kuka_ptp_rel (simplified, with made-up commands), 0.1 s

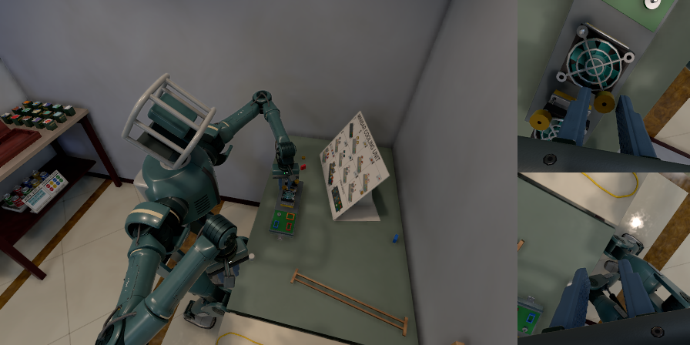R joints 114 70 -79 127 -61 112 111, 302 -278 274, 0 0 -100, -74 -67 1, 31. L joints 114 62 -117 126 -84 79 167, 364 246 104, 0 0 -100, -96 -28 0, 28. Torso joints 294. Base. Camera 492 -600 1011, -20 69 -69, 97 26 -2

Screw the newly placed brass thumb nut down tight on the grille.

L: PTP_REL {A1 -0.63, A2 0.18, A3 0.75, A4 0.00, A5 -0.18, A6 0.32, A7 -11.24}
L: GRIP(0.0)
